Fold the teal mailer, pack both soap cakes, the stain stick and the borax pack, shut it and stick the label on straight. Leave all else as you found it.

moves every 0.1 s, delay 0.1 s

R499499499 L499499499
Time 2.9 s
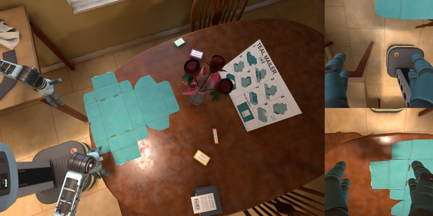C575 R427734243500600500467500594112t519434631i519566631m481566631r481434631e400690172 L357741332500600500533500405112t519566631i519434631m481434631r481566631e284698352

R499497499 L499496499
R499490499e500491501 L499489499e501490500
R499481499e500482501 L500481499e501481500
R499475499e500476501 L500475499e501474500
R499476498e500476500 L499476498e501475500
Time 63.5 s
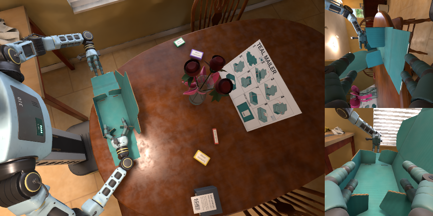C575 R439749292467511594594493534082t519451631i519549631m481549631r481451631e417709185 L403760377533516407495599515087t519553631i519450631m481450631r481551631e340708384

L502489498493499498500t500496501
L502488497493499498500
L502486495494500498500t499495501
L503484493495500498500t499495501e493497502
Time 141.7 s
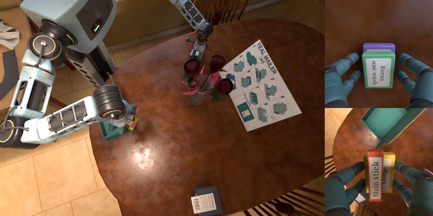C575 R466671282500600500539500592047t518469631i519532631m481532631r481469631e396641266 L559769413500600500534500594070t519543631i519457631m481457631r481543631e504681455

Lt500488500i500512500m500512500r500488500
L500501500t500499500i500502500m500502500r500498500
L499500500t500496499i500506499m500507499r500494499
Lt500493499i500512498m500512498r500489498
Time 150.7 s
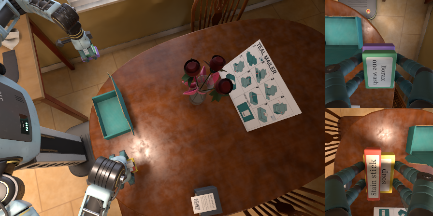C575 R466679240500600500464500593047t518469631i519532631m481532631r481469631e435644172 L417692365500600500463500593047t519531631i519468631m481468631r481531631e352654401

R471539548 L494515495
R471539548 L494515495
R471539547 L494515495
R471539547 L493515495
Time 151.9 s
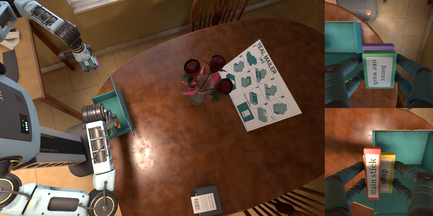C575 R440721288500600499464501593047t518469631i519532631m481532631r481469631e450672211 L412709360500600500463500593047t519531631i519468631m481468631r481531631e347657401

R485555532 L494514494
R490559523 L494515494
R494563516 L494515494
R498566508 L494515494
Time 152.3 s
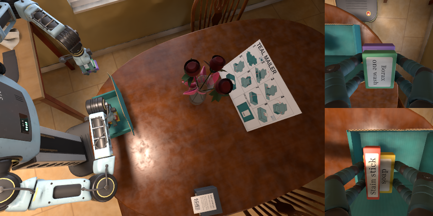C575 R435740298500600499464501593047t518469631i519532631m481532631r481469631e446680222 L410714359500600500463500593047t519531631i519468631m481468631r481531631e346658401

R501565503 L494514494500501500500
R502556500 L494514493
R502545499 L494514493
R502533498 L494515494
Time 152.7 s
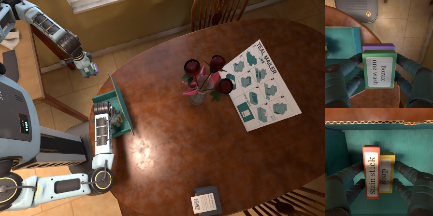C575 R435760300500600499464500593047t518469631i519532631m481532631r481469631e441686226 L408719357500600500464500593047t519531631i519468631m481468631r481531631e345659400

R501525498 L494514494
R501515498 L495510496
R500507498
hold
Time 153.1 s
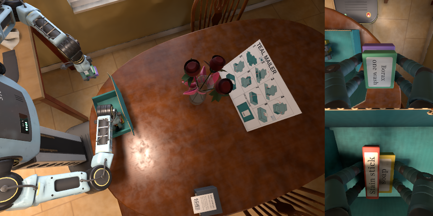C575 R435768300500600500463500593047t518469631i519532631m481532631r481469631e438689228 L406724356500600500464500593047t519531631i519468631m481468631r481531631e344661400

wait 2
L500499498
Rt500504499i500494499m500495499r500505499
R500499499t500499500i500499500m500499500r500499500
R500484499t500498500i500502500m500502500r500498500
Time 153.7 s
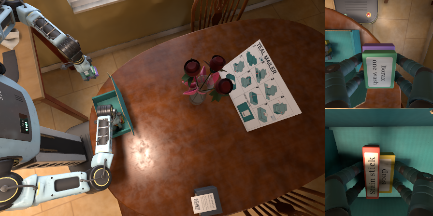C575 R435769300500600500463500593048t518469631i519533631m481532631r481469631e438689228 L406724356500600500464500593047t519531631i519468631m481468631r481531631e344661400

R499458499t500496500i500504500m500504500r500496500
R499434496t500490500i500510500m500510500r500491500e519480488
R500422490i500508500r500491500
R503425476t500494500m500506500 L504502490
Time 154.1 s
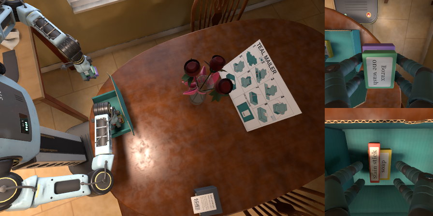C575 R435755300500600500464500593061t518462631i519538631m481538631r481463631e441686225 L406724356500600500464500593047t519531631i519468631m481468631r481531631e344661400

R507436458i500502500m500502500r500497500 L513508474
R512450440 L522513458
R515461428 L528516449
R516467422 L529517446
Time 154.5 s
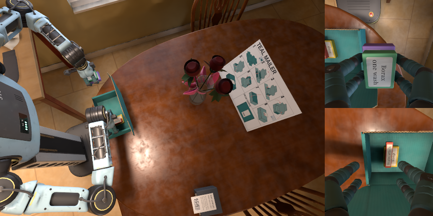C575 R438734287500600501464499593067t518458631i519542631m481542631r481458631e446678213 L411727348500600500464500593047t519531631i519468631m481468631r481531631e350667397

R516470420 L528518446
R512475434 L526522449
R507484459 L525528453
L521537461
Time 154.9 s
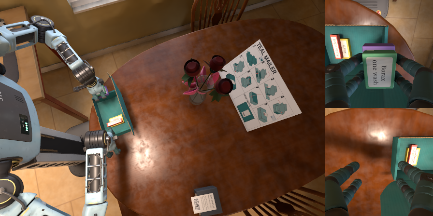C575 R443725262500600501464499593067t518458631i519542631m481542631r481458631e442666188 L421734330499600500464500593047t519531631i519468631m481468631r481531631e366680387

L517546472
L511554483
R499499500 L506559492
L502556498
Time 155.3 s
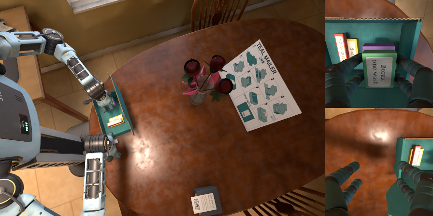C575 R443724260500600500464500593067t518458631i519542631m481542631r481458631e441663184 L427749321499600500464499593047t519531631i519468631m481468631r481531631e374687376

L500547501
L499536502
R499500500 L499527502
L499519501
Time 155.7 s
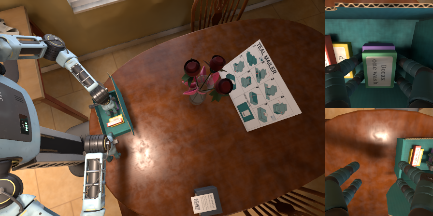C575 R443724260500600500464500593067t518458631i519542631m481542631r481458631e441663184 L427765320499600500464500593047t519531631i519468631m481468631r481531631e373691371

L499510501
hold
hold
hold
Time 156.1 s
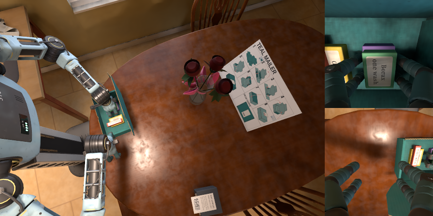C575 R443724260500600500464500593067t518458631i519542631m481542631r481458631e441663184 L427769320500600500464500593047t519531631i519468631m481468631r481531631e373692370

hold
Lt500493499m500513497
hold
R500500500
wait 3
R502495503503491498500 Lt500495499i500509498m500509498r500491498
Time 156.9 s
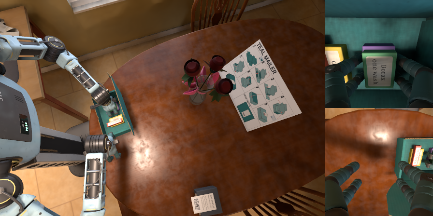C575 R444724260500600500464500593067t518458631i519542631m481542631r481458631e441663184 L427769320500600500464500593047t519531631i519468631m481469631r481531631e373692370

R504490505506481497500 L499494500t500498500i500503500m500503500r500497500e503497503
R507485507508474495500 L499472500t500501500i500499500m500499500r500501500e504492510
R507484508509471495500 L498446500t500503500i500497500m500497500r500503500
R508485508509470494500 L497427502500501499500t500505500i500495500m500495500r500505500
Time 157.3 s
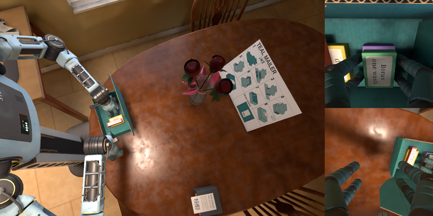C575 R446721262503600507445496584067t518458631i519542631m481542631r481458631e440661182 L427764320500600500464500593050t519532631i519467631m481467631r481533631e373691371

R509485509509470495500 L495421505500505498500t500510500i500491500m500491500r500510500
R510486509509470495500 L492426516499514495500t500508500i500493500r500508500
R511488508509471495500 L489434527499523491500t500505500m500495500r500505500
R511490508509471494500 L486447537498530488500
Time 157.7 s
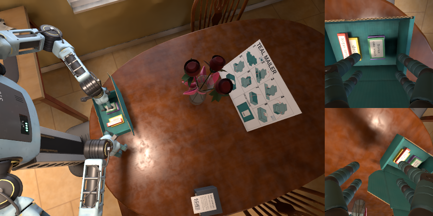C575 R449716265504598518420492559067t518458631i519542631m481542631r481458631e439658179 L426739323504600499472502596066t519541631i519459631m481459631r481541631e373685379

R511491509509471494500 L484458542498533486500
R513492509509470494500 L484466544498535486500
R514494509509470495500 L485469544498535485500
R516497508510470495500 L487472544498536485500
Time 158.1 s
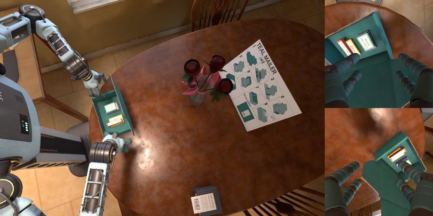C575 R453713268501596530404493528067t518458631i519542631m481542631r481458631e438655177 L422725337519598492510506599067t519542631i519459631m481459631r481541631e360672394

R517498508510471495500 L491473544497535485500
R517499508510471494500e503498503 L493474541497535485500
R517499508509471494500 L498476535498535485500
R518499508509470494500 L511482527498535485500
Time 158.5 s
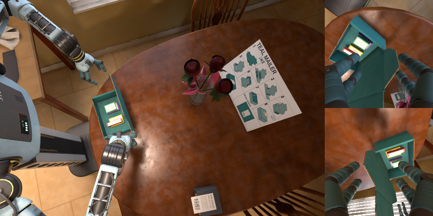C575 R459712271495592540400497494067t518458631i519542631m481542631r481458631e438655177 L419716350529593479550504587067t519542631i519459631m481458631r481541631e340654401

R517500507509472495500 L525489519498533485500
R512500506507480496500 L524495510498524489500
L515498504
hold
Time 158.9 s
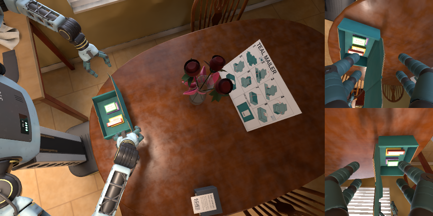C575 R464713274487588545406504465067t518458631i519542631m481542631r481458631e440656179 L426713356533588466576497565067t519542631i519459631m481459631r481541631e336649402

L499499499
hold
hold
hold
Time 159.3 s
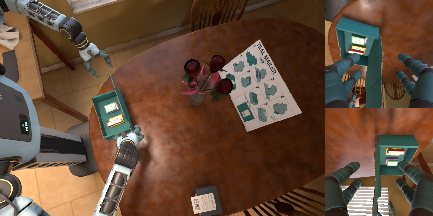C575 R464712274487588546407505464067t518458631i519542631m481542631r481458631e440656179 L426712356534587465577496564067t519542631i519459631m481459631r481541631e337650402

R501500499
hold
hold
hold
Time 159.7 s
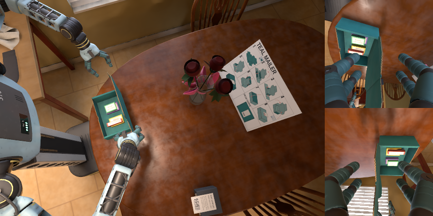C575 R464713274487588545407505464067t518458631i519542631m481542631r481458631e440656179 L426713356534587465577496564067t519542631i519459631m481459631r481541631e337650402

hold
hold
R500510505499498501500t500512500i500489500m500488500r500512500 L506510497500504501500t500488500i500512500m500512500r500488500
R499520511499497502500 L512520493500507502500
R498529515499497503500t500511500i500489500m500488500r500512500 L515528490500507503500t500488500i500512500m500512500r500488500
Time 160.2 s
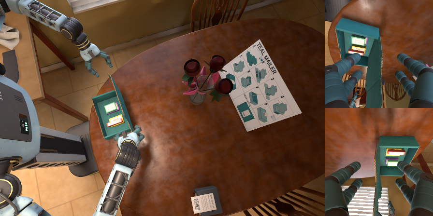C575 R464714274486588545407504463058t518464631i519538631m481537631r481463631e440656180 L427714356532588464578496562057t519536631i519463631m481463631r481537631e338650402

R497531516t500502500i500496500m500496500r500504500 L514530488t500497499i500505499m500505499r500495499
R495527513t500506499i500491498m500491498r500509498 L510527488t500498500i500503500m500503500r500497500
R494520510t500502500i500497500m500497500r500502500 L506521489t500497499i500505499m500505499r500496499
R495512505500500499500t500505500i500492499m500493499r500507499 L503512493t500501500i500500501m500500501r500500501
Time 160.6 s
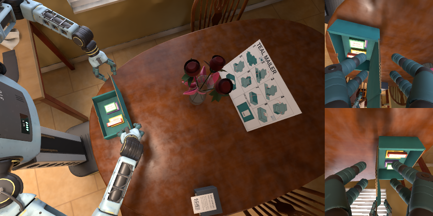C575 R464724280483588544408501461040t518472631i519528631m481528631r481473630e443662185 L432724352528588462581499558042t519529631i519471631m481471631r481529631e345659400

Rt500499501i500501501m500502501r500498501 Lt500497500i500505499m500505499r500495499
Ri500501500 Lt500500501i500499501m500499501r500501501
L499500500i500499500m500499500
hold
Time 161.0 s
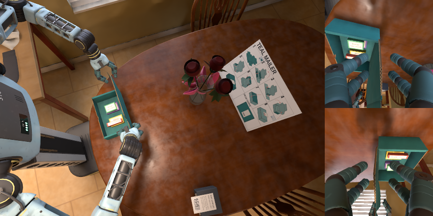C575 R463726280483588544408502461038t518472631i519527631m481527631r481473631e443663187 L432726351529588463581498558038t519527631i519473631m481473631r481527631e347661400

R499499500i500501500 Li500499500m500499500r500501500
hold
hold
R499498500
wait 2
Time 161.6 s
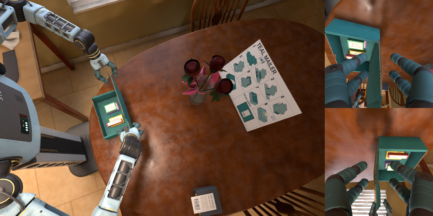C575 R463726281483588544408502461040t518472631i519528631m481528631r481472631e443663187 L432726351529588463581498558040t519528631i519472631m481472631r481528631e347661400

hold
hold
R499500499t500513500i500488500m500488500r500512500 L500499499t500488500i500512500m500512500r500488500
R499501499500501501500 L500499498
Rt500513500i500488500m500487500r500512500 Lt500488500i500512500m500512500r500488500
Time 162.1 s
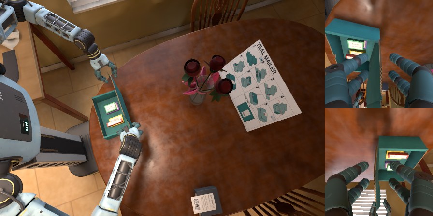C575 R463726281483588544408502461030t518478632i519523631m481524632r481476631e443663187 L432726351529588463581498558030t519522631i519476631m481476631r481524631e347661400

R499500499500502500500i500495500m500494500r500506500 L499499499499498500500t500495498i500507498m500507498r500493498
R497499498500509500500t500502500i500498500 L497499498499491500500t500486494i500521491m500521491r500478491
R494499497500518500500t500505498i500493498m500493498r500507498 L495499497499484500500t500496499i500506498m500506498r500494498
R491499497500526500500t500500499i500497500m500498500r500502500 L493499495500478499500t500489496i500516493m500516493r500483493
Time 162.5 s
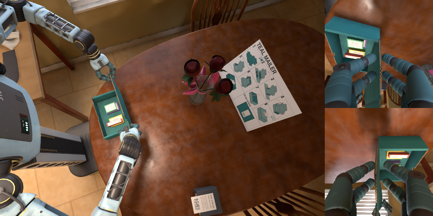C575 R463726280485588545406501467013t518487632i519516631m481515631r481485631e443663186 L432726351530588464578499562001t519509628i519492628m481492628r481508628e347661400

R489499498501529500500 L493499493500476499500t500490496i500515493m500515493r500484492
R489499498501529500500 L493499493500475499500t500492496i500512494m500513493r500487493
R489499499501529500500 L494499493499475500500t500495498i500508497m500510496r500492496
R489500500501529500500 L495499493499475500500t500496498i500505498m500507497r500494497
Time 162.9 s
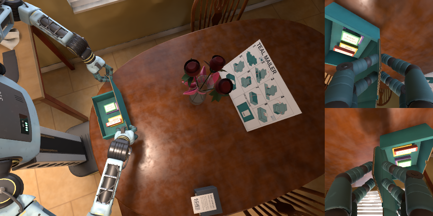C575 R460726280501588547400502498011t518486631i519513631m481513631r481487631e439662182 L430726349540588473559498581000t519508628i519494627m481492628r481506628e343660400

R489500500501530500500t501501500 L495499493499475500500t500497499i500503499m500506498r500496498
R489499501501530501500t501502500 L495500492499475499500t500498499i500501499m500505498r500498499
R488499502501530501500e499510505 L495500492499475499500r500499499
R488500503501530501500t500504500m500499499 L496500491499475500500t500498499i500499500m500505498r500499500e508514495
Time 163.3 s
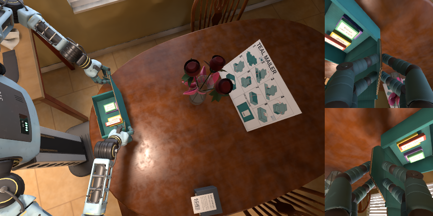C575 R457726280516588545405501532013t519484632i519513631m481514632r481487631e437664180 L429726347546588485533499594000t519510629i519494628m481491629r481507628e343662399

R488500505500530500500m500498499 L497500491500475500500t500497499i500501500r500498499
R489500506500530500500t500505499m500497499 L498500490500474500500t500495498i500502499m500507497r500496498
R489500507501530500500t500505498m500497499 L498500490500474499500i500505498m500508496r500495498
R489500508501530500500t500505498m500497499 L498500490499474499500t500493498i500506498m500509496r500494498
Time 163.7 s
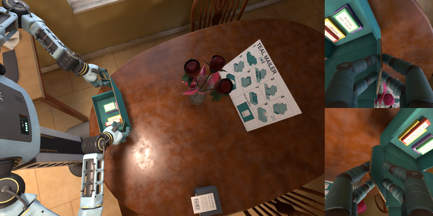C575 R454726281530588537421501562012t519485632i519513631m481515631r481487631e437669184 L428726344548588499505499600000t519510629i519494628m481491629r481507628e345667397

R489500508501530500500t500505498m500497499 L498500489499475500500t500494498i500505498
R490500509500530501500t500505498m500496499 L499500489499475500500r500495498
R491500510500530501500 L500500489499475500500t500496499i500503499m500507498r500497499
R491500510500529501500 L501500489499475499500t500497499i500501500m500505498r500498499
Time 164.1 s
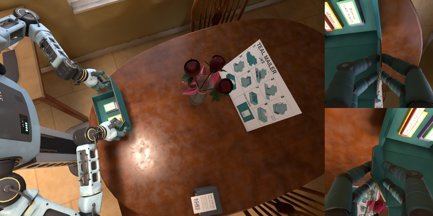C575 R451726283541588526446500584010t519487631i519513631m481514631r481487631e437678192 L428726342547587512476500597000t519509629i519494628m481492628r481507628e350676393

R492500510500529500500m500496499 L502500489500475499500i500500501m500504499r500499500
R493500511501530500500 L502500490500475500500t500498499i500499500m500502499r500501500
R494500511501528500500 L502500490500476500500t500499500i500498501m500501500r500502501
R496499508500521500500t499504499 L502501493500483500500t500500501i500496501m500499500r500503501
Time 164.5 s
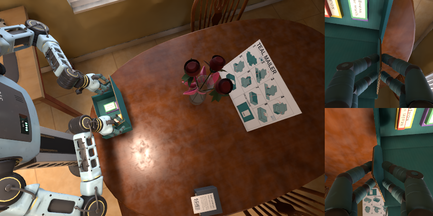C575 R449726286547587511477500597010t519487631i519513631m481513631r481487631e436687204 L429726339542587524450500586001t519510629i519493629m481491629r481508629e357685385

Rm500496499 Lt500501500
L499500498500496500500m500499500
Rt500503499 Lt500501500i500498501m500498501r500502500
Rm500496498 Lt500498500i500501500m500501500r500499500
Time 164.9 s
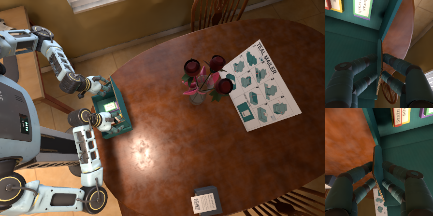C575 R449726288548587504491500600009t518488631i519513631m481513631r481487631e435690211 L429726338539587529440500580006t518512630i519490629m481490629r481510630e360689380

Lt500495499i500506498m500506498r500494498
Rt500502499 Lt500493497i500509496m500509496r500491496
R498500499501499499500t500501500i500495500m500499500r500505500 L499500499500501499500t500502501i500501502m500496502r500499502
R496501498502498497500t501500500 L497501498501502497500i500497503r500505502
